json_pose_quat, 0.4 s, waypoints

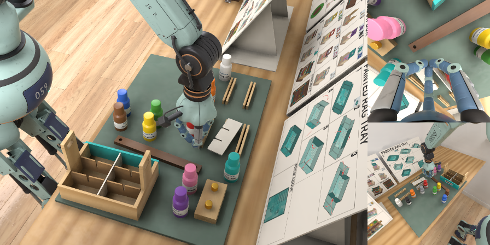R 541 -112 75, 0 0 -100, -38 92 0, 4, tips 0 -11 146, 9 5 146, -9 5 147. Base. Camera 676 -772 821, -17 68 -72, 97 26 2
{"arm": {"position": [0.541, -0.112, 0.075], "rotation": [0.001, -0.196, 0.981, 0.001], "gripper": 0.004, "thumb": [0.000, -0.011, 0.146], "index": [0.009, 0.005, 0.146], "middle": [-0.009, 0.005, 0.147]}, "base": [0.000, 0.000, 0.000]}

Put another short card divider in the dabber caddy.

{"arm": {"position": [0.541, -0.102, 0.054], "rotation": [0.003, -0.227, 0.974, 0.001], "gripper": 0.005}}
